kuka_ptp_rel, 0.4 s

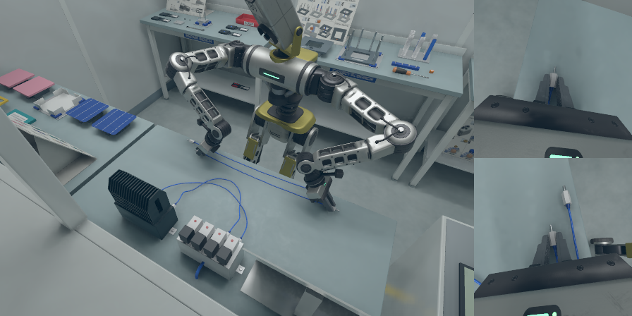R joints 101 13 -127 104 -94 88 170, 394 -161 17, 9 -57 -82, -99 -16 0, 14. L joints 84 72 -111 123 -124 103 155, 308 416 16, -9 60 -79, 99 15 0, 14. Torso joints 408. Base. Camera 939 490 848, -53 -43 -73, -62 78 -1

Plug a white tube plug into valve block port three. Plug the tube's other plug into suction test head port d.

R: PTP_REL {A1 3.66, A2 1.46, A3 1.25, A4 2.25, A5 -0.18, A6 0.89, A7 -5.04}
R: GRIP(0.2)
L: PTP_REL {A1 2.80, A2 -0.61, A3 2.13, A4 2.62, A5 1.09, A6 3.11, A7 -3.93}
L: GRIP(0.0)
